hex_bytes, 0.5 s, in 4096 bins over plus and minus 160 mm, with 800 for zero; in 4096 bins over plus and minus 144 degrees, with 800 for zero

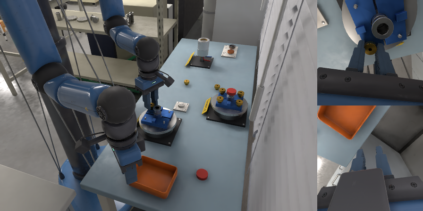R -94 511 368, 0 100 0, 44 0 -90, 24. L -49 553 710, 0 100 0, -76 0 -65, 24. Base. Camera 643, -2 62 78, 100 4 0

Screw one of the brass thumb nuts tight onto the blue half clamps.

800800800800800800BDD8008008008007FF804967800800800
